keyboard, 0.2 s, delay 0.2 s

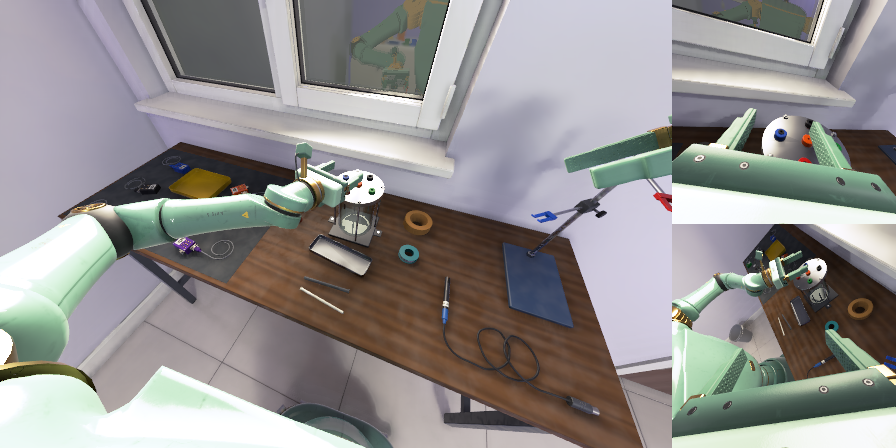R 290 150 215, -73 64 24, 57 38 73, 110. L 21 335 464, 57 20 79, 81 0 -59, 75. Camera 1284, 0 75 66, 100 0 0

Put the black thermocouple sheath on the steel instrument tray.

L> f3 x11
